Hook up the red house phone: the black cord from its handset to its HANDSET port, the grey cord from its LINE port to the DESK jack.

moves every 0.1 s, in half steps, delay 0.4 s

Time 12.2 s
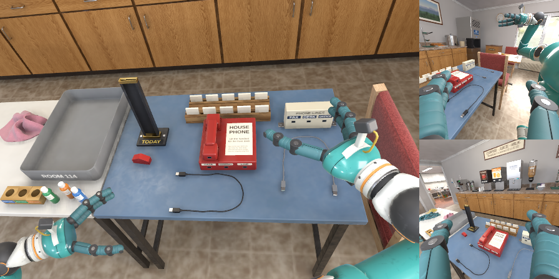C550 R531606340455511588589508545126t500425646i512574647m488574647e604657299 L422654320593507536536500407126t500575645i512426647m488426647e348704250

hold
R499494498 L500494500e505502505
R499480498e502482493 L499480498e514498513
R501464498502500499500e503466489 L499464498502500499500e517486516
R501450496e503452487 L500450500e514474521
R501444496e503446489 L502446499e510464522
R499448498e503450489 L502450499501500502500e510464516
R500458500e503460487 L500456500e512464507
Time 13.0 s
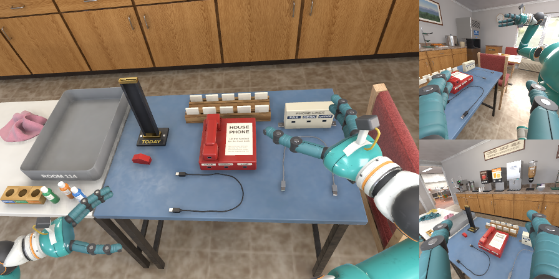C550 R531603340455511588589508545126t500425646i512574647m488574647e604655299 L422651319593507536536500407126t500575645i512426647m488426647e349704252

R500460500e503462487 L498458501e515464502
R501460502e502462485 L500460500e516464498
R499470504e502470485 L500470500e521468493
R500488506498500501500e501484487 L499486502498500499500e520482489
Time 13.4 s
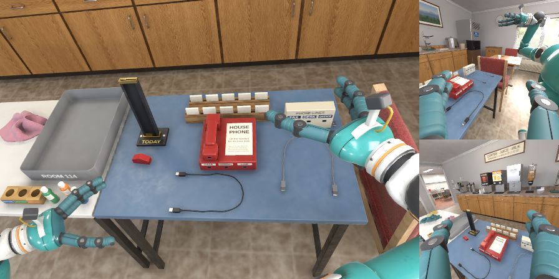C550 R531592339455510589589507545126t500425646i512574647m488574647e605644296 L422640319593507536536502407126t500575645i512426647m488426647e351697256

R500500506 L499500502e511496493
L501504502e502502499
Le499500502
hold
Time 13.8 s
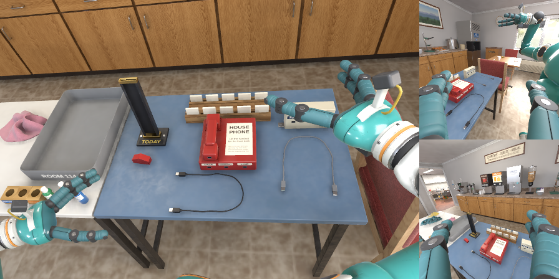C550 R531584339455510589589507545126t500425646i512574647m488574647e606635293 L422632319593507536536501407126t500575645i512426647m488426647e355689256

hold
hold
hold
hold
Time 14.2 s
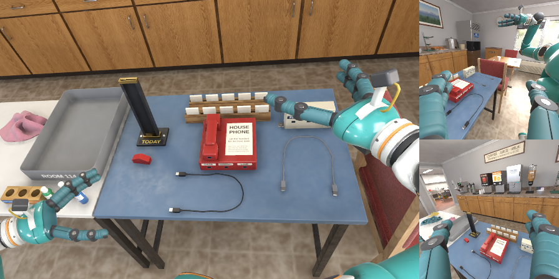C550 R531585340455511588589508545126t500425646i512574647m488574647e606635292 L422633320593507536536500407126t500575645i512426647m488426647e357689255

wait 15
B503502498
B512506490
B525513480
B538519470
B548523464
B553525460
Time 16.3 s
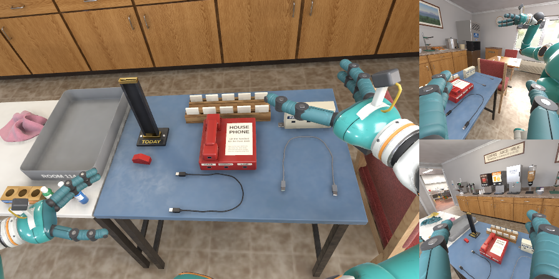C550 R532584340456510589590508544126t500425646i512574647m488574647e605635292 L422632321594507535535501406126t500575645i512426647m488426647e356689258

B554525459
B551524461
B543521466
B533517474
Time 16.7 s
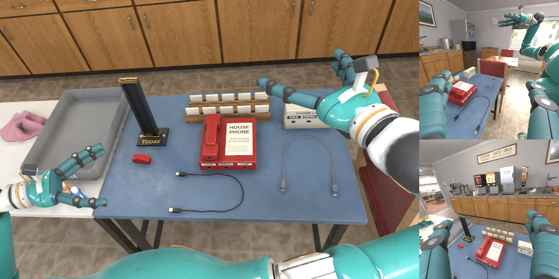C550 R530585351463511592593508536126t500425646i512574647m488574647e600635295 L419633341596506527527500404126t500575645i512426647m488426647e349689279

B520510484
hold
hold
hold
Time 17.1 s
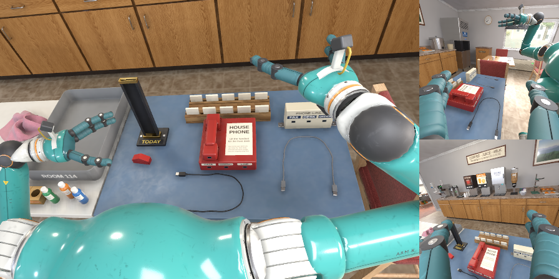C550 R529585365475511596597508524126t500425646i512574647m488574647e592635301 L418633369599506515515500401126t500575645i512426647m488426647e341689319

R499500498
hold
hold
hold
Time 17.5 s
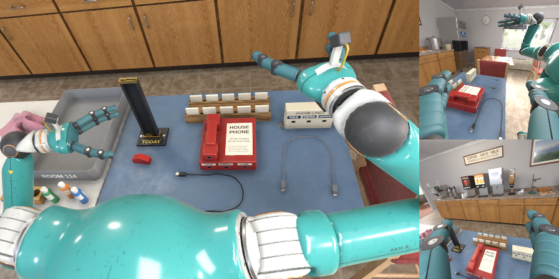C550 R530585365476511596597508523126t500425646i512574647m488574647e591635302 L419632369599507514514500401126t500575645i512426647m488426647e341689322

hold
E502510
E505534
E509562
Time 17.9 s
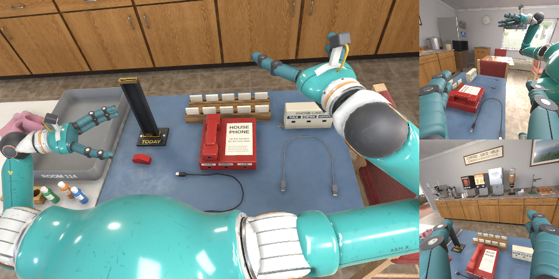C550 R530585365476511596597508524126t500425646i512574647m488574647e591635301 L419632370599507514514500401126t500575645i512426647m488426647e341689322

E512578
E511571
hold
hold
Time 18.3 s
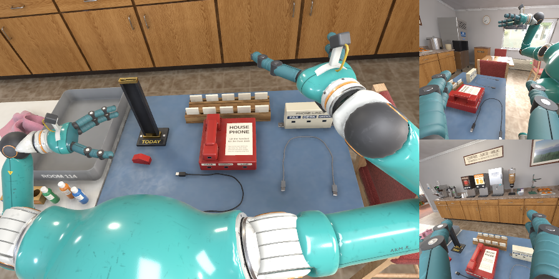C550 R530585365476511596597508523126t500425646i512574647m488574647e591635302 L419632370599507514514500401126t500575645i512426647m488426647e341689322

hold
hold
hold
hold
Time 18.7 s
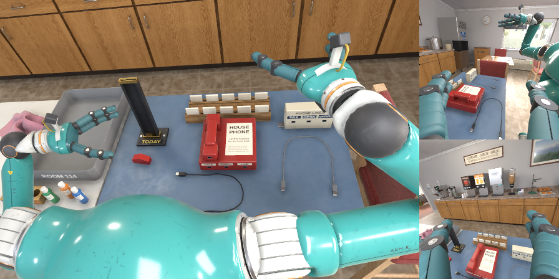C550 R530585365476511596597508523126t500425646i512574647m488574647e591635302 L419632370599507514514500401126t500575645i512426647m488426647e341689322

hold
R486492526507498486500t500506500i500494500m500494500 L514506498476504495500t500494500i500506500m500506500
R469484553514496472500t500512500i500488500m500488500 L529512496449508490500t500488500i500512500m500512500
R456484577519494459500t500511500i500489500m500489500 L538520496432512485500t500488500i500512500m500512500
R450490588523492450500t500509499i500490499m500490499 L540524497423512484500t500490500i500511500m500511500
R449504596527490439500t500507500i500489500m500489500 L540526497416510485500t500493500i500511500m500511500
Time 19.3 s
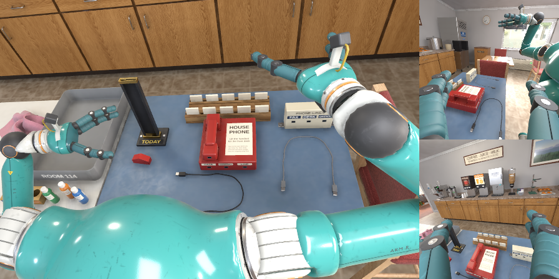C550 R530585365476511596597508523126t500425646i512574647m488574647e591635302 L419632370599507514514500401126t500575645i512426647m488426647e341689322

R453516594531488433500t500506500i500489500m500489500 L538528496415508488500t500495500i500511500m500511500
R461532588531486429500t500506500i500488500m500488500 L534530498416508490500t500495500i500511500m500511500
R469542578531484427500t500507500i500489498m500489498 L531530501419508491500t500494500i500511498m500511498
R480552562530482430500t500507499i500489493m500489493 L528530503422506492500t500492500i500511494m500511494
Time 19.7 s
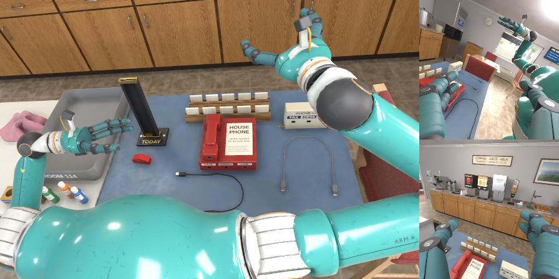C550 R521582380474506596594477527106t500437646i512561647m488561647e592623301 L426636369600501504504454411106t500562646i512439647m488439647e341689321

R488554547528482435500t500508500i500488488m500488488 L525528502427504494500t500492499i500512488m500512488
R495548533523484448500t500508498i500488486m500488486 L521522502440502494500t500491498i500512486m500512486
R497536519514486463500t500509495i500489490m500489490 L512516503458500495500t500491495i500511490m500511490
R500530511509488472500t500509491i500489495m500489495 L508514503468500497500t500491492i500511495m500511495
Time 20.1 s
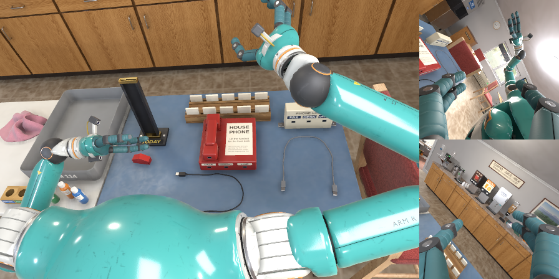C550 R512588399465500594566429524084t500445646i512547646m488547646e589607299 L434642368600493500494411455085t500555646i512453647m488453647e341690319

R503526507510490474500t500510488i500490498m500490498 L508512503471500498500t500490488i500510498m500510498
R503526507511492475500t500512489i500494500m500494500e505514506 L510512502471502498500t500489488i500506499m500506499
R501528508509490476500t500510493i500495500m500495500e507514506 L510512502471502498500t500490492i500505500m500505500
R501532508511486471500t500508496 L509516505463500497500t500493496i500503500m500503500
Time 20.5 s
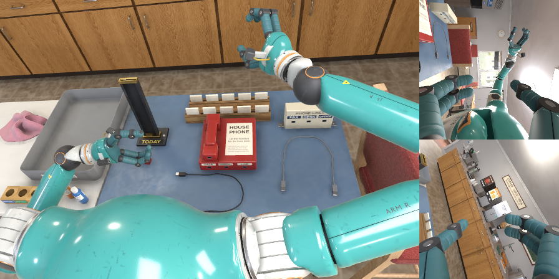C550 R511598406454500589531406516058t500455644i512531632m488531632e587600298 L438647369599488502488401498059t500544644i512469632m488469632e340690316

R506542504514482463500t500506499 L510518507456500496500t500494499
R507550501515478460500t500505500 L511522506452500495500t500495500
R508556499519472454500t500504500 L514524507443498495500t500496500
R507570497522464446500t500506499i500497499m500497499 L516530510429498493500t500494499i500503499m500503499
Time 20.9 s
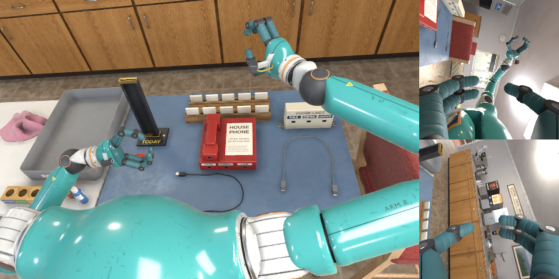C550 R511604407446503584509401509034t500471630i512522631m488522631e588603299 L441650370599487504486404524034t500530630i512478631m488478631e339689315

R505582498524456441500t500501500i500499500m500499500 L516532517421496490500t500499500i500501500m500501500
R501590497523452439500t500501500i500501500m500501500 L515534519416494490500t500496498i500503498m500503498
R496590502521450440500 L514532520418494489500t500500501i500499500m500499500
R490588511521448440500i500501500m500501500 L513532523417492487500
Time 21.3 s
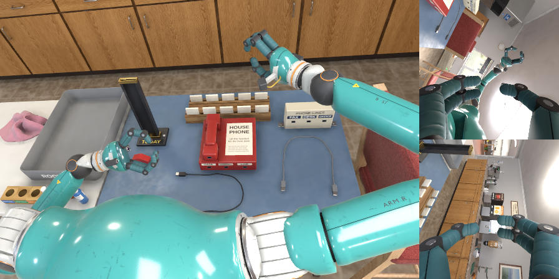C550 R512616407434511574476403494027t500476630i512520631m488520631e588605300 L443655372598485511482422560027t500524629i512480631m488480631e336687314

R484588523520448438500 L512532526415490488500i500498501m500498501
R478584534518450439500 L510530526417490487500
R473576547517452435500 L509530529417488487500
R467564559516456433500 L508528532417484487500
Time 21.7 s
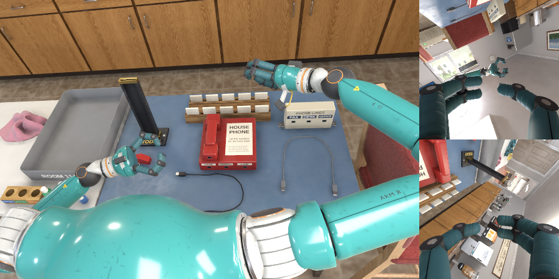C550 R512633406421530554448421467025t500478629i512520631m488520631e590614307 L446662375597487522475465590022t500521628i512482630m488482630e333683316

R465546564515462432500 L508524532419482486500
R464532567513468432500 L507522530418480484500
R470516560511478442500 L508518527419478486500
R476504544509486456500 L510514526419478486500
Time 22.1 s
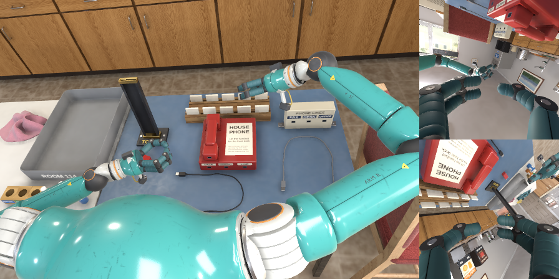C550 R507652413425560529439456434025t500478629i512520631m488520631e584625329 L449669382593495536467527590025t500522630i512480631m488480631e327672327

R487498525507492473500 L514508520422476487500
R496498511 L515502513422474487500
R499500503501500497500 L513496505421470490500
R500500500 L512494497421468494500
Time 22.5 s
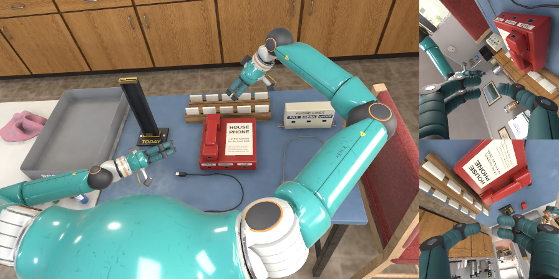C550 R500661427457588521446494416025t500478629i512520631m488520631e564622354 L450674389586512549463581545025t500522630i512480631m488480631e329659343

L508492488424466502500
L501492478427464509500e554502552
L494496472435462516500e571538545
L484502470443462524500e580532550
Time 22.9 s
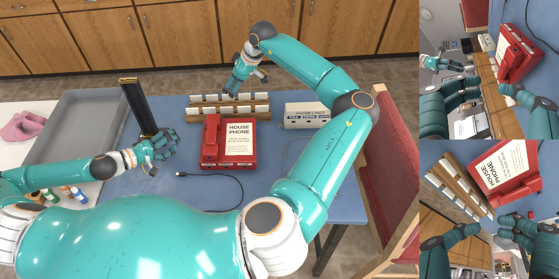C550 R499661430464591522448500414025t500478629i512520631m488520631e562621356 L453675392579531553467594493025t500522630i512480631m488480631e333656351

L478506471449462532500e581498558
L477518482453464541500e582462566
L480536496451464553500e585442567
L492566512453474552500e578458550
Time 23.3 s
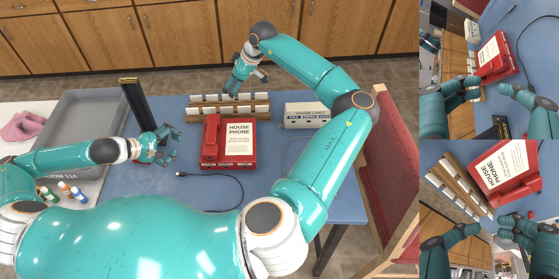C550 R499661430464591522448500415025t500478629i512520631m488520631e562621356 L453674388562562548474574438025t500522630i512480631m488480631e344656361

L509586525459486540500e568492529
L514602527465494529500e555526510
L514598522474498520500e544534500
L508584514480500514500
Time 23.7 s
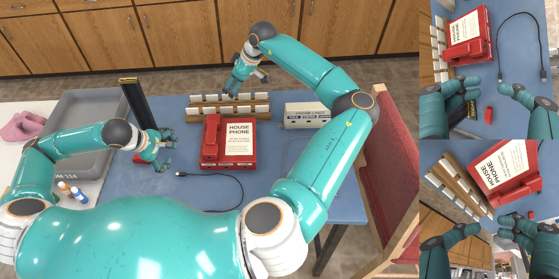C550 R499661429464591522448500415025t500478629i512520631m488520631e562621356 L447679383529591531479538410025t500522630i512480631m488480631e361651375

L506562508486502508500
L502534505
hold
L500500500500500500500
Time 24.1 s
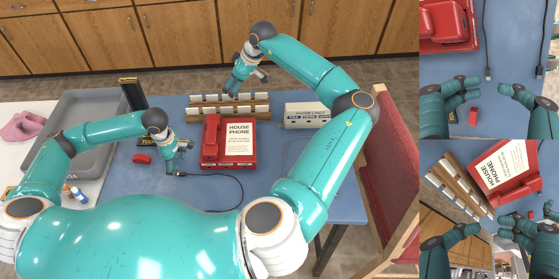C550 R499660430464591522448500415025t500478629i512520631m488520631e562621356 L449702388502600505480505402025t500522630i512480631m488480631e375655378

hold
L500500500
L498502501
L497518503500496500500
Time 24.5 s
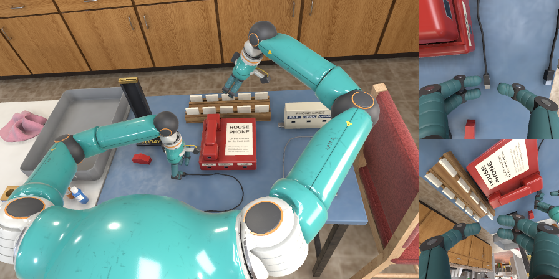C550 R499661430464591522448500415025t500478629i512520631m488520631e562621356 L450708389500600500479500402025t500522630i512480631m488480631e376657377

L496538506500494500500
L496550506500492500500
L497552508
L498542505501496497500
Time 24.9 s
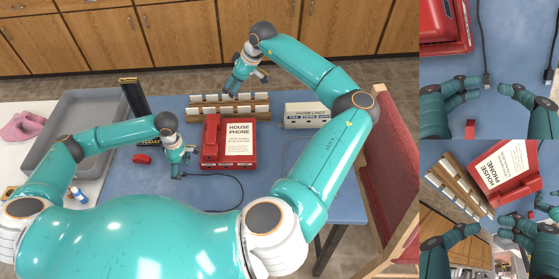C550 R499661429464591522448500415025t500478629i512520631m488520631e562621356 L449709389499600500480500402025t500522630i512480631m488480631e376657377

L498528501
L500514500500500500500
hold
hold
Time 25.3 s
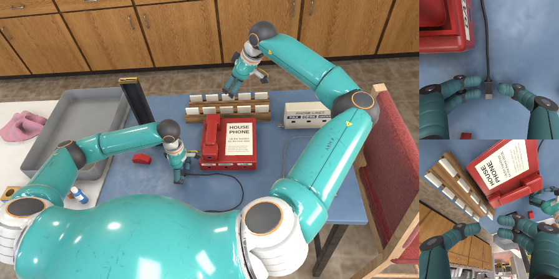C550 R499661430464591522448500415025t500478629i512520631m488520631e562621356 L449720390500600500485500401025t500522630i512480631m488480631e376662375

hold
Lm500499501
Li500499501
hold
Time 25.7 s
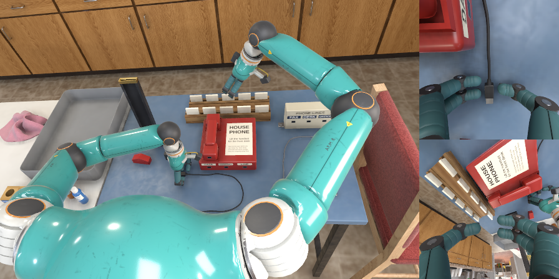C550 R499661429464591522448500415025t500478629i512520631m488520631e562621356 L449720390500600500485500401025t500522629i512480630m488480630e375663374

Lt500499501
hold
L502506499
L504502498t500497501i500502501m500502501
Lt500495501i500504501m500504501
Lt500496500i500505500
Lt500496500i500505500m500505500
Li500505500m500505500
Lt500498500i500505500m500505500
Lt500497500i500505500m500505500
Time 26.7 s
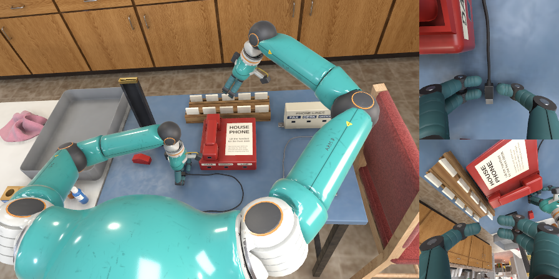C550 R499661429464591522448500415025t500478629i512520631m488520631e562621356 L449720390500600500485500401019t500518630i512482631m488482631e376663375

Lt500497500i500505500m500502500
Lt500502500i500505500m500499500
Lt500498499i500502499m500503499
Lt500494496i500505497m500506497
